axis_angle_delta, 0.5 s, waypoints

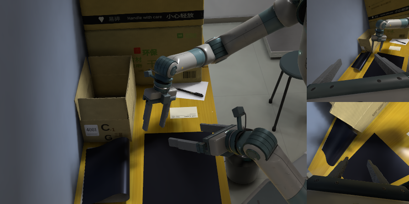R 682 -19 161, 23 22 -95, -79 -53 -31, 73. L 562 320 435, 68 -61 -41, -72 -65 -23, 128. Camera 622 1292 1389, 3 -76 -64, -100 0 -5

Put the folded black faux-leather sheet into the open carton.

right position: 11.0 9.5 -7.0; rotation: 0.26 -0.14 -0.96 30.2; gripper: 7.0
left position: 0.0 0.0 0.0; rotation: 0.16 -0.84 -0.51 0.1
